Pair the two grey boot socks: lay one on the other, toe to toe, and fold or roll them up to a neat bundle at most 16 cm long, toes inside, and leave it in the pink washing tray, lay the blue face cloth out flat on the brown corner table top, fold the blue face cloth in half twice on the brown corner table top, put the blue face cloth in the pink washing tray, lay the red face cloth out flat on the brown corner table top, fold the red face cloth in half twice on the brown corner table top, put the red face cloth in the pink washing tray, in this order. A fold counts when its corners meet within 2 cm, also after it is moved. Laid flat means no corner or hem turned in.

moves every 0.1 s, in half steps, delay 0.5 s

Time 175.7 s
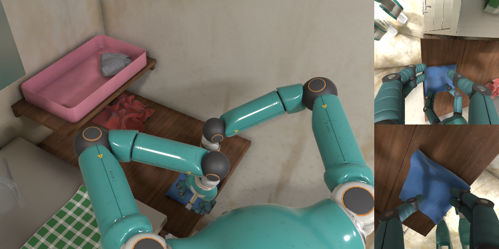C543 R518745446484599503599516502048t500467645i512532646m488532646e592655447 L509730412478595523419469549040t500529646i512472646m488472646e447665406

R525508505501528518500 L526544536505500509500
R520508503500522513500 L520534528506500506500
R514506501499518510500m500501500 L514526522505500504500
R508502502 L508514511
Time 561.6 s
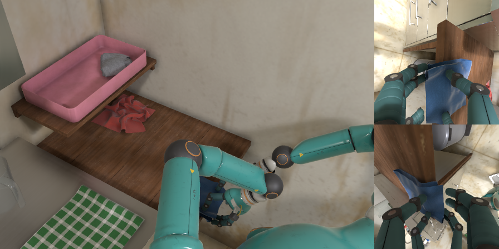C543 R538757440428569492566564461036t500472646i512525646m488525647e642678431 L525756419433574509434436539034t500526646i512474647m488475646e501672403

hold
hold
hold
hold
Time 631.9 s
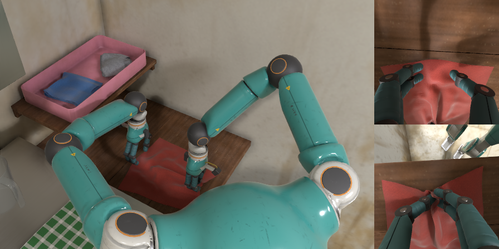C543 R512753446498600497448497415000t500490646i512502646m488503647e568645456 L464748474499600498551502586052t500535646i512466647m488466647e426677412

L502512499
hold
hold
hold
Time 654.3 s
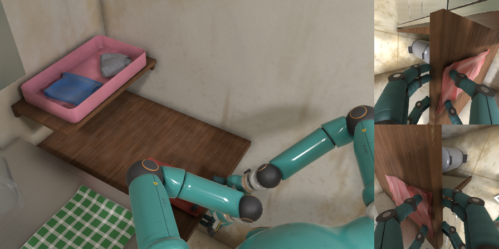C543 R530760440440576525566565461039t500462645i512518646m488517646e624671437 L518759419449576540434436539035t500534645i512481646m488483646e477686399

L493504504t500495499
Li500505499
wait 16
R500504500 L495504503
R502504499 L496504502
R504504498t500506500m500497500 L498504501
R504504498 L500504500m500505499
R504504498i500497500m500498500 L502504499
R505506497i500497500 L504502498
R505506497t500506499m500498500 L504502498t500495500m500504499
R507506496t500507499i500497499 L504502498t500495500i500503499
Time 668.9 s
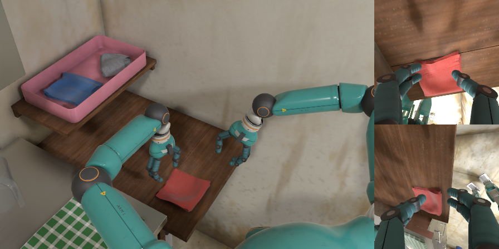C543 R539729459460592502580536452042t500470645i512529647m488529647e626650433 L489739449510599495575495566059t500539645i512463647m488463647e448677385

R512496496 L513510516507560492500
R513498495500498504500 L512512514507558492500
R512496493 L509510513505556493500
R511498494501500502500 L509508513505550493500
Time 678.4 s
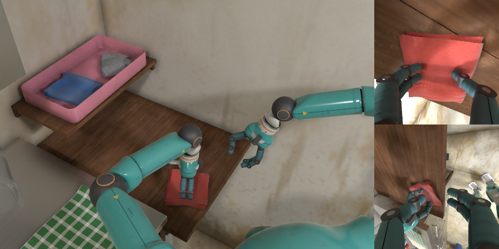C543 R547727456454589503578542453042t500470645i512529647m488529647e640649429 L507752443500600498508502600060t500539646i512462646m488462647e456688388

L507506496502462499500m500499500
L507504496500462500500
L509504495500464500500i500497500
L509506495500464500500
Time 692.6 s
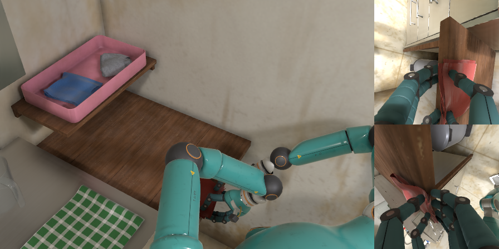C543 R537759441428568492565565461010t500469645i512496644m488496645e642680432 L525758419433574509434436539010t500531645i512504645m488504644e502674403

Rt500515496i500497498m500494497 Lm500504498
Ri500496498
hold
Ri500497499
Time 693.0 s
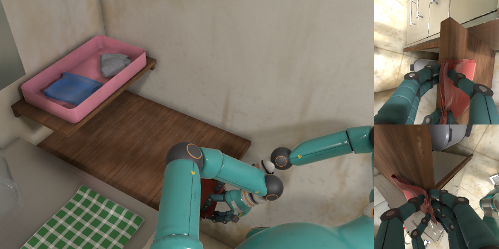C543 R537759441427568492565565461007t500471645i512494643m488495644e642680432 L525758419433574509434436539007t500530645i512505644m488506644e502674403

hold
R504508498 L500504500
R502504499 L500500500
R502500499 L498496501
R502498499t500514496 L498494501
R500496500i500496498 L498492501
R499494503t500513496 L498492501t500488496
L498494501
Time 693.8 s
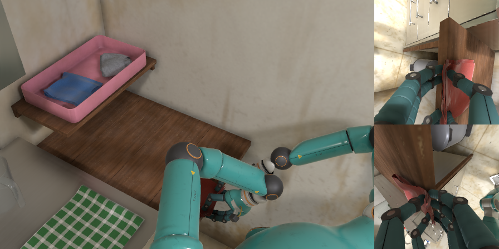C543 R537759441427568492565565461004t500472645i512493643m488494644e642680432 L525758419433574509434436539004t500528645i512507643m488507643e502674403

R500498500t500507498i500499499m500498499 Lt500489497
Rt500503500i500501501m500501501 Lm500505497
hold
hold
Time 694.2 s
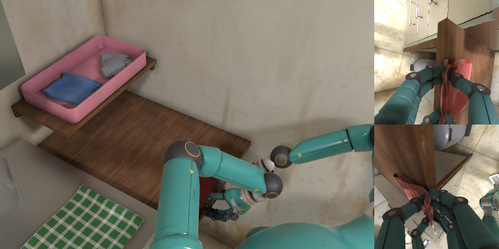C543 R537757441428569492566564461002t500475644i512493643m488494644e642679432 L525756419433574509434436540001t500525644i512507644m488506644e501673403

Rt500504499
hold
Rm500499499
R498496501499500498500 L498496501499500498500
R494476506494502489500 L492476506495502491500
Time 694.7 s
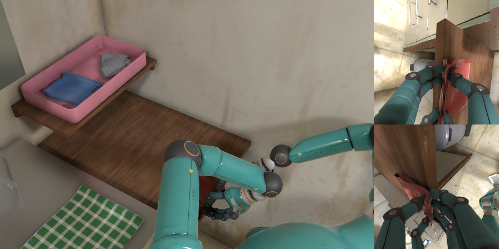C543 R537757441428569492566564461003t500476645i512496645m488496645e642678432 L525756420434574509434436540001t500524644i512506644m488506644e501672403

R485452510490504481500 L482452512489502483500
R476430515485506472500t500504499 L473432517483504477500
R473416517482510467500t500503499 L468420522480508472500t500489497
R473406517482514467500 L466412525481512474500
R476408515482520471500 L465412528484520479500
R481418510482528480500 L468422529491530487500
R486428508484536488500e478442489 L473430530495536496500
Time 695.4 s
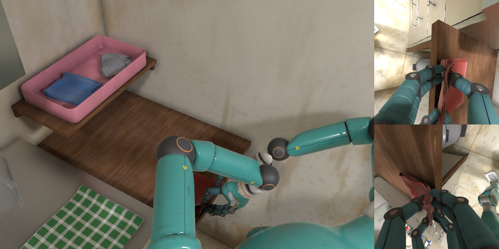C543 R535749443435575489571555456003t500476645i512496645m488496645e635668434 L522748421440580505429445544001t500524644i512506644m488506644e490665402

R489434506487540493500 L475436529500538500500
R491436505490540494500 L473436530501540502500
R491438505490540494500 L473438530502542504500
R489436506488540495500 L473438530504542503500
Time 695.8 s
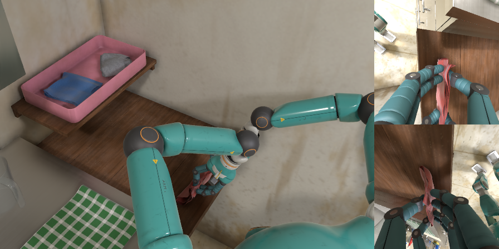C543 R530729447451586485573531440002t500477644i512496645m488496645e625653434 L515729427456590501428464559001t500523644i512506644m488506644e474653396

R489436506488540495500 L473438530503540501500
R489436508488540495500 L475436534503540501500
R487436514489540497500 L476436540506540503500
R485436519491540500500 L476436545511540503500e472474469
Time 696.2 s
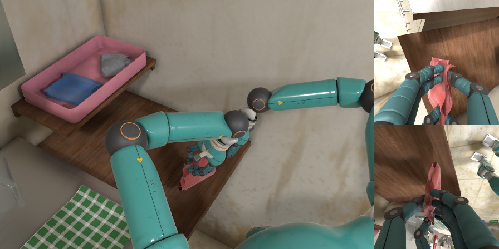C543 R527714448452588491553521418002t500477644i512496645m488496645e623641431 L509715434459590513448465578000t500523644i512506644m488506644e468645391

R485434524493542504500e486460478 L480438552513540502500
R484434529494542506500e485460476 L483438557517538502500
R483432536495540507500 L484436563521536500500
R482438539496540509500 L486440567522536502500
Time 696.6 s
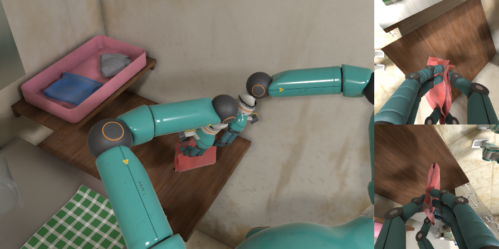C543 R525700450453588498526511404002t500477644i512496645m488496645e620632427 L504701442464589528475462589000t500523644i512506644m488506644e461640385

R482436542496540509500 L486440571523536501500
R482436542497538511500 L488440570525536500500
R482436542499538510500 L488438570526534502500
R480440543499538510500 L488442570524534503500
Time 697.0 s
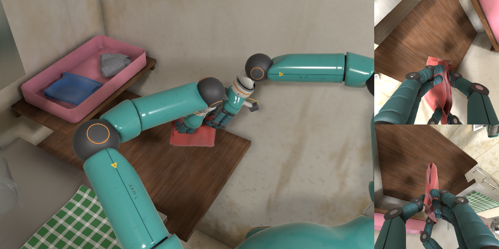C543 R522686455452587507498507400002t500477644i512496645m488496645e618625423 L500688453472585544499454589000t500523644i512506644m488506644e457636380

R479446545500538509500 L487450573522534504500
R479454550502536508500 L486458576523536506500
R477466553505534509500 L486468576525536509500
R474476557506532508500 L486476576525534512500
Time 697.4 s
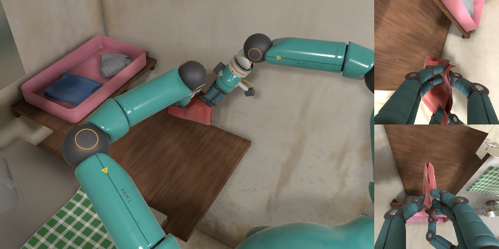C543 R517670466449583520465501406002t500477644i512496645m488496645e612619418 L497673470489574566525438574000t500523644i512506644m488506644e452638378

R474482557507530505500t500503499 L488482575523532513500
R477486553509526504500 L490484571521530514500
R478490548509524504500 L490488562518526513500
R482490542506520503500 L492490552516522512500
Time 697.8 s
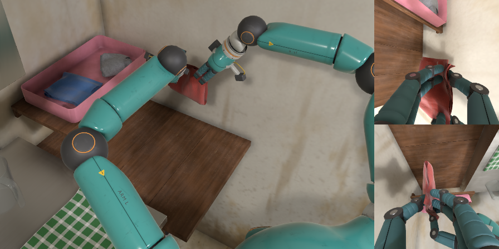C543 R514660475451581533443498418002t500477644i512496645m488496645e605616416 L495663485504563577542429556000t500523644i512506644m488506644e452641379

R486492533505516502500 L493492542514518509500
R490496524505512502500 L495496532510514506500
R495498512 L498498517
R499498503
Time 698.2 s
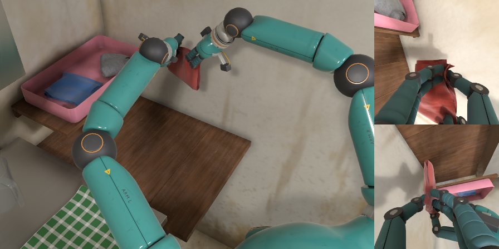C543 R508654489457576549424499434002t500477644i512496645m488496645e590619415 L493657503520550584561426529000t500523644i512506644m488506644e458649387

L500498500503500501500
hold
L499502498500500500500
hold
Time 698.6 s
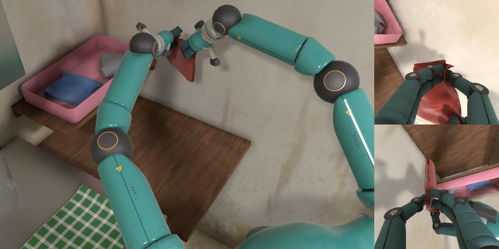C543 R505653495461573556418500443002t500477644i512496645m488496645e584622414 L491656511528545585567428516000t500523644i512506644m488506644e463652391

L500500500
hold
hold
hold
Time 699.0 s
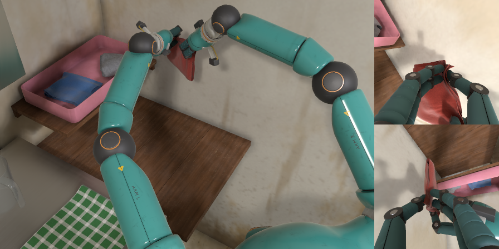C543 R505653495461573556418500443002t500477644i512496645m488496645e583622414 L492656512528543585568428514000t500523644i512506644m488506644e463652391

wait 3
B505498505
B514494515
B526488528
B537483539
B547480548
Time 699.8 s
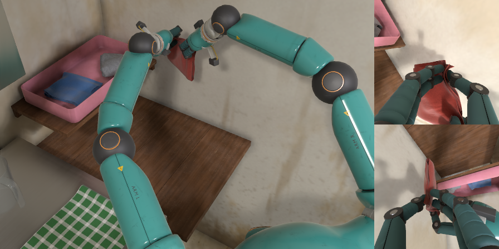C543 R505653496461573556418500443002t500477644i512496645m488496645e583622414 L492656512528544585568428514000t500523644i512506644m488506644e463652391

B553478555
B556477560
B557477561
B556477559
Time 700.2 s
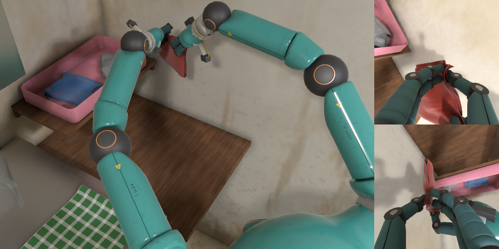C543 R493652501457573553422501437002t500477644i512496645m488496645e578622427 L478655517522543587567428519000t500523644i512506644m488506644e460652395

B552479554
Lt500490496 B545481547
B535485538
L502496495500500500500 B525489528
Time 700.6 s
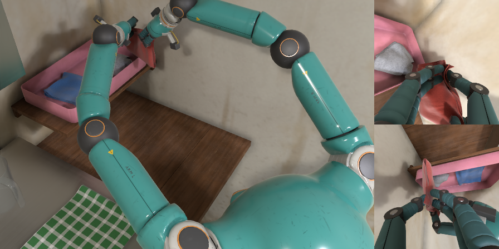C543 R468653512449573546433500426002t500477644i512496645m488496645e565622448 L451656525508544590563428530000t500523644i512506644m488506644e453652400

B514494515
hold
hold
hold
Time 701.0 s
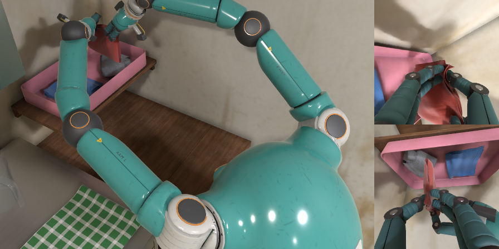C543 R438653520442573536447500415002t500477644i512496645m488496645e542622476 L419656530493544590557428540000t500523644i512506644m488506644e441652407

hold
hold
hold
hold
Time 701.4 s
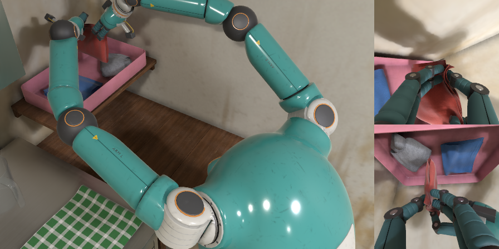C543 R434653520441573535449500414002t500477644i512496645m488496645e539622479 L414656529490544589556428541000t500523644i512506644m488506644e440652408

hold
R500500500 L500500500
hold
hold
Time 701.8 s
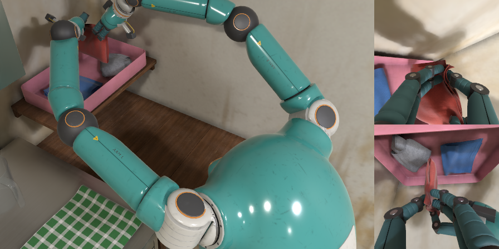C543 R434653520441573535449500414002t500477644i512496645m488496645e539622479 L415656529490544589556428541000t500523644i512506644m488506644e440652408

hold
hold
hold
R495520496498500496500 L494520494496500500500
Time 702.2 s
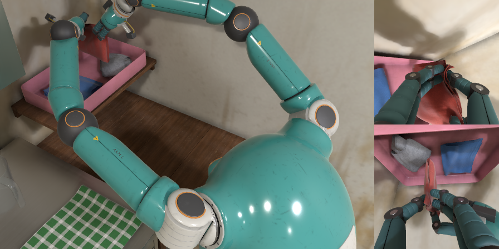C543 R434653520441573535449500414002t500477644i512496645m488496645e539622479 L415656529490544589556428541000t500523644i512506644m488506644e440652408

R490540490496500493500 L489540488490500499500
R484558483494500489500 L481556481486500499500
R481564476498500488500 L477562474483500498500
R475566466505500488500 L474562464481500499500
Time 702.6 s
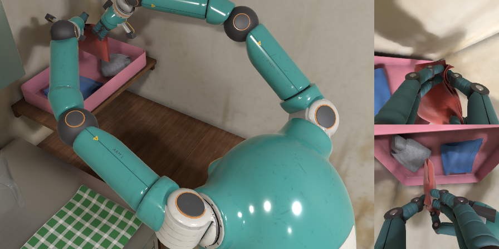C543 R434653520441573535449500414002t500477644i512496645m488496645e539622479 L415656529490544589556428541000t500523644i512506644m488506644e440652408

R470560457514500488500 L470554457481500499500
R467556452518500488500 L467548452480500497500
R467556452519500490500 L467550452480500497500
R467556452521500493500 L464546454481500499500
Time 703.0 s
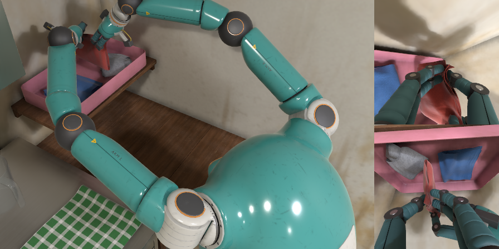C543 R431662517446577533449501414002t500477644i512496645m488496645e536626478 L412665526490551585555431547000t500523644i512506644m488506644e438655407

R466550453525498496500 L465542455483500498500
R467542456526498497500e470526457 L467536456486500499500
R472534461523498501500e476528468 L470528462488500499500
R477526469519496501500e482524475 L475520470492500498500
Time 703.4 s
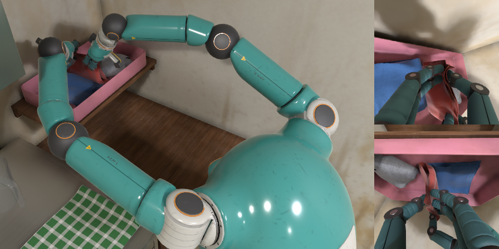C543 R425676508453578541450515415002t500477644i512496645m488496645e527631471 L405678516491563577554438557000t500523644i512506644m488506644e435657402

R483520477513496502500e489516483 L481518478495500498500
R491506487506498503500 L492504489
R497504495
hold
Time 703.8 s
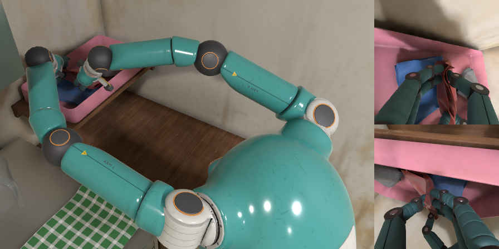C543 R417686498454571554452531418002t500477644i512496645m488496645e519637461 L398687506492572569554445564000t500523644i512506644m488506644e432659399

hold
hold
L500500500
Rt500502500i500502500m500501500 Lt500491497i500503497m500502498
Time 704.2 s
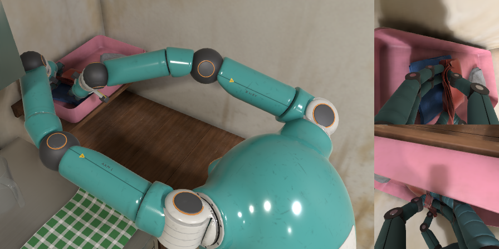C543 R414689493452565559453537420002t500477644i512496645m488496645e516641457 L394689502493574567553446565000t500522644i512506644m488506644e431660396

Rt500500501i500513502m500512502 Lt500496499i500490501m500489501
Rt500498501i500524502m500521502 Lt500501501i500475502m500475503
Rt500497501i500522501m500521501 Lt500504502i500477502m500477502
Ri500519500m500520500 Li500477502m500477502
Ri500511500m500512500 Li500487501m500487501
Rt500499500
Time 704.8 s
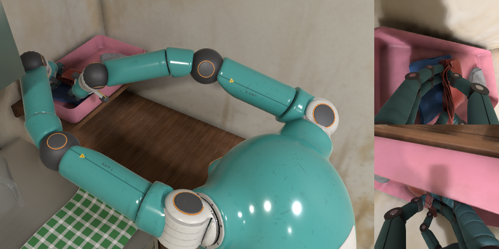C543 R414689494452566558453537420002t500478644i512497645m488497645e516641457 L394689502493574567553446565000t500522644i512505644m488505644e431660396

Li500498500m500498500
R499500498 L499500498498498501500
R498500496 L498498496494494501500
R497502495 L497498495491492500500
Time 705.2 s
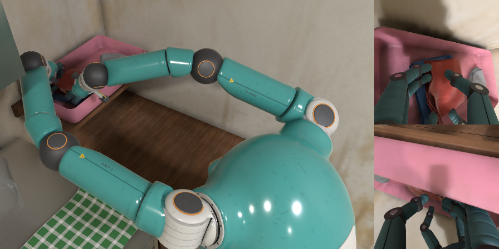C543 R414689494452566558453537420028t500475645i512520646m488520646e516641457 L394690502493574567553446565028t500525645i512480646m488480646e431660396

R496502493 L497500495489492501500
R496502493499500503500 L497502495490492503500
R496500493 L499500494490490503500
R496498493 L498500492490492503500
